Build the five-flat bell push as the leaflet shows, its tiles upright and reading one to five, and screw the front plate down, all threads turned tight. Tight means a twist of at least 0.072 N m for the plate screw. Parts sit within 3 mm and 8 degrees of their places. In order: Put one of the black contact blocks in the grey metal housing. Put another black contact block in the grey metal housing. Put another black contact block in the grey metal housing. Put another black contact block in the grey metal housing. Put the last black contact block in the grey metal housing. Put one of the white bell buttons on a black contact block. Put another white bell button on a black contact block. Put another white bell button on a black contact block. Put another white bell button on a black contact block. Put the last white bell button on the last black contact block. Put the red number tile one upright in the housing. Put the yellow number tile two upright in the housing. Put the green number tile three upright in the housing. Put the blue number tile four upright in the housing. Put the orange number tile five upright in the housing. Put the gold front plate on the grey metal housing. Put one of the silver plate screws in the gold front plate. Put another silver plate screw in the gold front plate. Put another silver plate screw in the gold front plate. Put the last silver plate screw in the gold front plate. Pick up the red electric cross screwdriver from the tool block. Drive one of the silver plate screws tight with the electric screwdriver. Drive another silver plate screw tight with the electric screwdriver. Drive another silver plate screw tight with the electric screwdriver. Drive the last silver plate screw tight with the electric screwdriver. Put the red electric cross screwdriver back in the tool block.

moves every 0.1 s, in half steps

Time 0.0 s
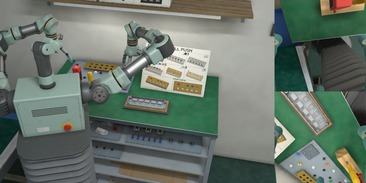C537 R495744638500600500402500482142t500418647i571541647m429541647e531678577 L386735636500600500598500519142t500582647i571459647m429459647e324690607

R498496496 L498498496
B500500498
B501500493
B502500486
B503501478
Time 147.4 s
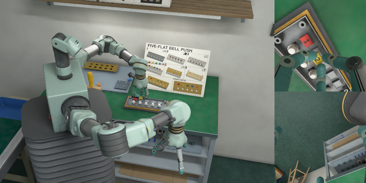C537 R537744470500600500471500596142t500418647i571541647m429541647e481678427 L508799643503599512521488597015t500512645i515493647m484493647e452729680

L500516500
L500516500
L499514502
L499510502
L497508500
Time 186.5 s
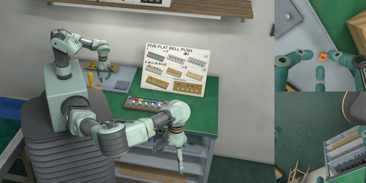C537 R537744470500600500471500596142t500418647i571541647m429541647e481678427 L443794682493600503470500405031t500524647i520488646m480488647e380723688

L435520533485592507500
L452532523484592506500
L470536515485586504500
L485528507489568502500
L493518503492548501500
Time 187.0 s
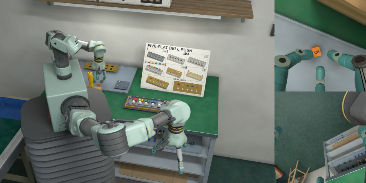C537 R537744470500600500471500596142t500418647i571541647m429541647e481678427 L436800686490599498425491435031t500524647i520488646m480488647e373725686

Re502498501 L497508500494532501500e511480505
Re500498500 L497506500496524499500e515470506
Re500498500 L498504499496518499500e517464507
L500502497498512499500
Re503500502 Le512480504
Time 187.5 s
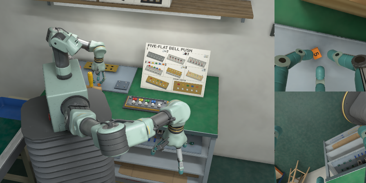C537 R537744470500600500471500596142t500418647i571541647m429541647e481678427 L436802686489599496414489450031t500524647i520488646m480488647e375720687

L500498497500504500500
L498498499
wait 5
L500498497
hold
hold
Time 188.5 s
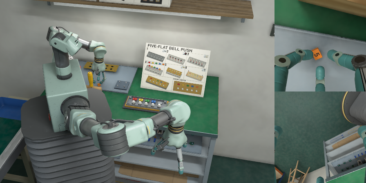C537 R537744470500600500471500596142t500418647i571541647m429541647e481678427 L436802686489599496414489451031t500524647i520488646m480488647e376718687

hold
L497508498498504496500
L493518495499506492500
L493522495497506493500
L495518497499504494500t500496500i497502500m504503500
L497512498t500488500i490506500m511506500
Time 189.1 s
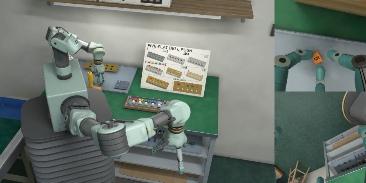C537 R537744470500600500471500596142t500418647i571541647m429541647e481678427 L435805686492600496412491454030t500523647i520488646m480489647e375718687

Lt500488500i490506500
L498502499t500497498i496503498m505503497
Lt500499499i495502497m506502497
Lt500501499
hold
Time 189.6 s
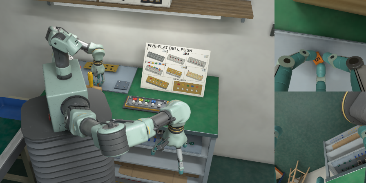C537 R537744470500600500471500596142t500418647i571541647m429541647e481678427 L435806686493600496412492454016t500514646i516493647m485493647e375718687

hold
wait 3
L498496499
L498492499
L498486499
Re505500503 L500478500e500490500
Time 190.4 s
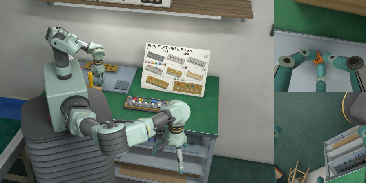C537 R537744470500600500471500596142t500418647i571541647m429541647e481678427 L435806685493600496412492454016t500514645i516493647m485493647e375718687

Re505500503 L500466500e503476500
L502454497500496500500e506466499
L517446490502472501500e510474502
L535444481506446502500
L558456470509424501500
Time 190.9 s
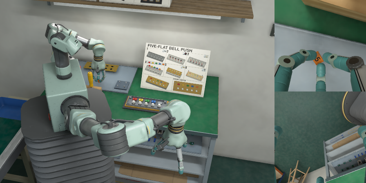C537 R537744470500600500471500596142t500418647i571541647m429541647e481678427 L438797685493600496418492443016t500514645i516493647m485493647e376713687

L573470463509416501500
L583484458507412500500
L586492458507412500500
L587496456508410499500
L587498456508410499500
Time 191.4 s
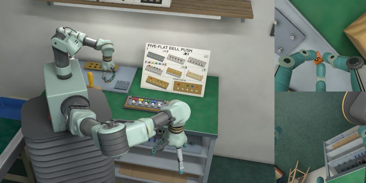C537 R537744470500600500471500596142t500418647i571541647m429541647e481678427 L454794677494600498465496407016t500514645i516493647m485493647e389722691

L587496456508410499500
L588496455507410497500
L587496456507410497500
L586498455507412497500
L587498456507412497500
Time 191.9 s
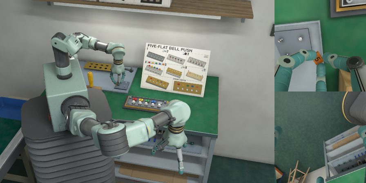C537 R537744470500600500471500596142t500418647i571541647m429541647e481678427 L472794668496600500527501404016t500514645i516493647m485493647e408732692

L587498456507412497500
L587496456505410496500
L587496456505410496500
L587496456505410496500
L587498453505412496500
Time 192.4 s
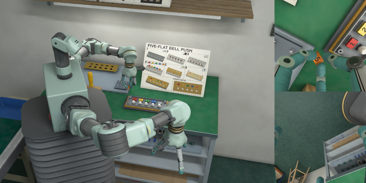C537 R537744470500600500471500596142t500418647i571541647m429541647e481678427 L490794659497600502578503438016t500514645i516493647m485493647e428740687

L587498453506412495500e596520465
L586498455506412495500e593504465
L587496456505410493500e593494462
L587496456505410493500e591484461
L587496456505410493500e589482457
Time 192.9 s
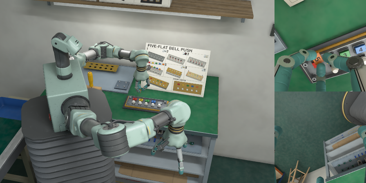C537 R537744470500600500471500596142t500418647i571541647m429541647e481678427 L509793650499600504600502496016t500514645i516493647m485493647e447741680

L586496458503412492500e587482453
L586496458503412492500e585484449
L586498458503412492500e584486444
L582500460503410492500e578490442
L575502463503410492500e570492442
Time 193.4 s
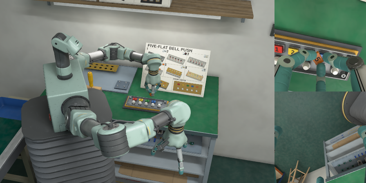C537 R537745470500600500471500596142t500418647i571541647m429541647e481678427 L527794642500600506584497555016t500514645i516493647m485493647e464738670

L565508467501410491500e558492448
L553514474502412490500e547500455
L533520484502412490500e529506469
L516524492502416490500e517512480
L504518498500438493500e507510490
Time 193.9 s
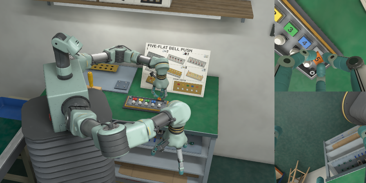C537 R537745469500600500471500596142t500418647i571541647m429541647e481678427 L537797637501600508536492593016t500514645i516493647m485493647e472738662

hold
hold
hold
L497498500
hold
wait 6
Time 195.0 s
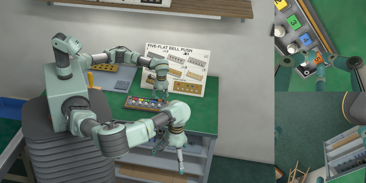C537 R537745470500600500471500596142t500418647i571541647m429541647e481678427 L537798636502600508521492597016t500514645i516493647m485493647e472738662

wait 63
L496506499503494500500
L496512499506490499500
L495518497e506502492
L497518498503494500500e507496493
L497514500e502498497
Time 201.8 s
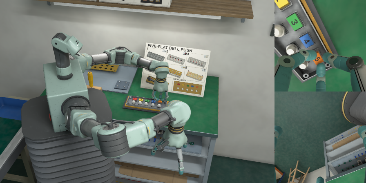C537 R537744470500600500471500596142t500418647i571541647m429541647e481678427 L537801636502599511517489598016t500514645i516493647m485493647e473739661

L499510502
L497508500
L497506500
L497504500
L497502500
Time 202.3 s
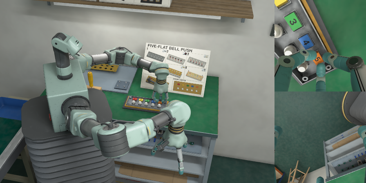C537 R537745470500600500471500596142t500418647i571541647m429541647e481678427 L537803636502599511516489598016t500514645i516493647m485493647e473739661

hold
L497500500
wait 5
Lm505501498
Lt500501500i496500498m503500498
Lt500505501i499498499m500498499
Lt500506501i501497500m497496500
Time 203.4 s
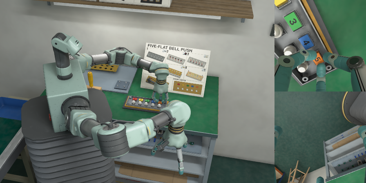C537 R537745470500600500471500596142t500418647i571541647m429541647e481678427 L537804636502599511516489598017t500515646i516493646m485493646e473740661

Lt500505501i502496500
Lm497497500
hold
L497494500
L496490502
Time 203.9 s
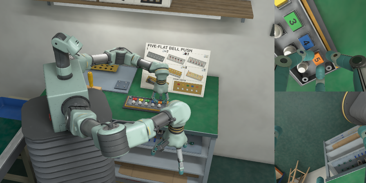C537 R537745470500600500471500596142t500418647i571541647m429541647e481678427 L537804636502599511516489598025t500520647i518489646m482490646e473740661

L498480503
L495472504i500501500m501500500
L486458512
L471450524
L445454547498500499500
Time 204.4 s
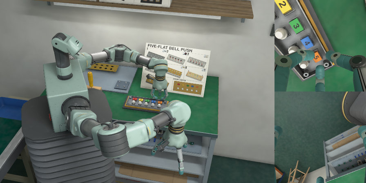C537 R537745469500600500471500596142t500418647i571541647m429541647e481678427 L535797638502599511516489598025t500520647i518490646m482489646e472736664

L419468570497500500500
L400484586
L393492593496502502500
L390498594494502501500
L390498594
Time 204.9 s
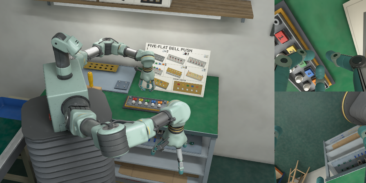C537 R537744470500600500471500596142t500418647i571541647m429541647e481678427 L515794655502600508517491598025t500520647i518490646m482489646e453733679

L389498595496502502500
L390498596496502502500
L390498596
L393498596496500502500t500505500i503497500m496498500
L393498596496500502500t500513500i511493500m489494500
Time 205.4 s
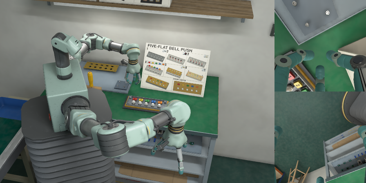C537 R537744470500600500471500596142t500418647i571541647m429541647e481678427 L494794675501600506518494598029t500523647i520489646m481489646e427731689

L394498599496502499500t500521500i518489500m482490500
L394498599496502499500t500525500i522487500m478487500
L395498600t500526500i524487500m476486500
L397498601497502500500t500526500i524486500m476486500
L399498602496502502500t500521500i520488500m479488500
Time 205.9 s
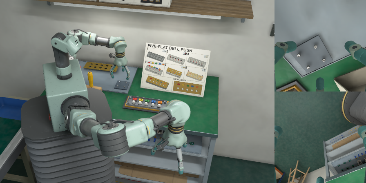C537 R537744470500600500471500596142t500418647i571541647m429541647e481678427 L473794695501600503519497598106t500562647i553470647m448470647e404726692

L400498603
L400498603497500500500
L400498603497500500500
L399498605497500500500
L400498603497502500500
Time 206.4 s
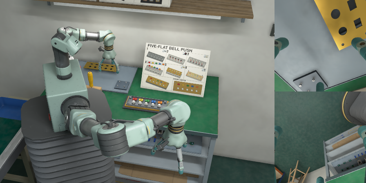C537 R537744470500600500471500596142t500418647i571541647m429541647e481678427 L453795717500600500520500598125t500570647i561464647m439464647e389721691

L403498603497502500500
L409502595497502500500
L418508584
L439518562497500500500
L460524540
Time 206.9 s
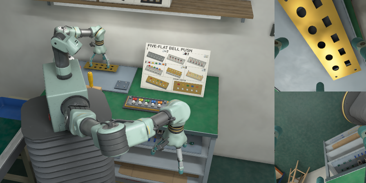C537 R537744470500600500471500596142t500418647i571541647m429541647e481678427 L436797734500600497521503598125t500570647i561464647m438464647e385720690

L482520519499502502500
L491510506
hold
hold
hold
hold
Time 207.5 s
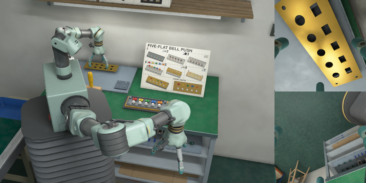C537 R537744470500600500471500596142t500418647i571541647m429541647e481678427 L435799736499600497521503598125t500570647i561464647m438464647e386721690

hold
hold
L501496498
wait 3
L499504494
L499512492
L499520492
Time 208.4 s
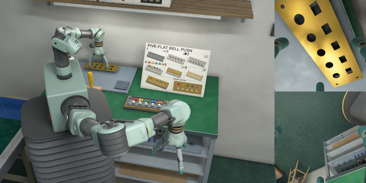C537 R537744470500600500471500596142t500418647i571541647m429541647e481678427 L435800735499600497522503598125t500570647i561464647m438464647e387721690

L497522493500498500500
L498522496
L498518499t500495500i497502500m503502500
L498512499t500494500m504502500
L500506497i497502500m504502500
